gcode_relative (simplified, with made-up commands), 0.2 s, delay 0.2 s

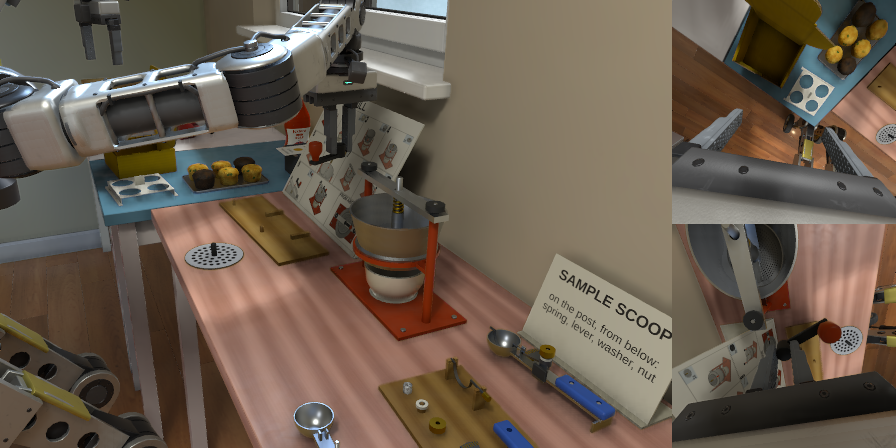R 524 -251 221, 0 1 -100, -99 16 0, 19. L 380 420 299, 0 0 -100, 16 -99 0, 110. Base. Camera -92 -1003 494, 58 71 -39, 78 -63 1

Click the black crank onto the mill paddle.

T1 G91 G1 X3.5 Y-32.5 Z16.8 A0.2 B-0.1 C14.5 S0.4
